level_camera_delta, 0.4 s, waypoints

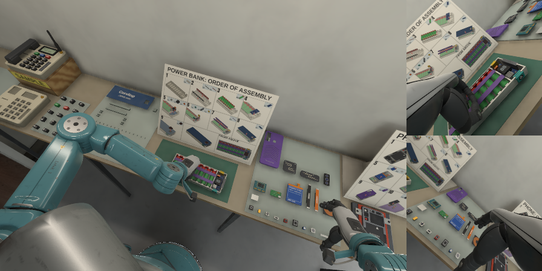R 381 613 76, 0 100 0, 33 0 94, 96, tips 15 -12 123, 21 106 124, 4 106 125. L -10 737 272, 0 100 0, -47 0 -88, 0, tips 17 -39 106, 19 -50 107, 6 -43 71. Base. Camera 1620, 4 86 52, 100 -5 0

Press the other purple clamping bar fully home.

R500500500t500500500 L500512500t501491496i501508496m500500498 B500500500
